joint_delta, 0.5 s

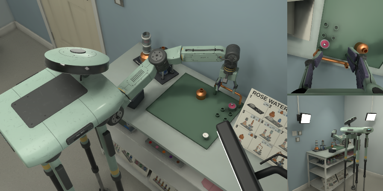R joints -6 108 90 60 -106 -100 -78, 792 -276 152, -1 0 -100, -37 93 0, 72. Torso joints 596. Base. Camera -257 -909 1442, 41 53 -75, 74 -67 -7

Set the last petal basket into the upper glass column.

R575450532436540540488500 B500500500
